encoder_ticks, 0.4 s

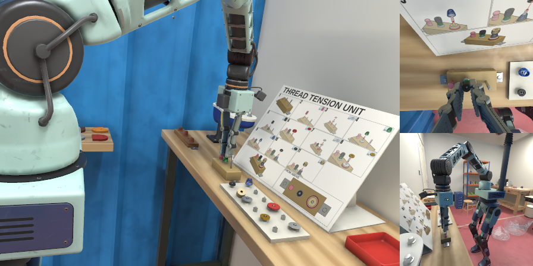R joints -23 58 29 71 -29 58 -138, 516 389 72, 1 1 -100, 22 -98 -1, 15. Torso joints 424. Base. Camera 84 -463 372, 36 90 -27, 93 -33 12
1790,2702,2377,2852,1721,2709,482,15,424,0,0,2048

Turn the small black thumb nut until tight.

1727,2681,2260,2848,1840,2688,1002,9,424,0,0,2048
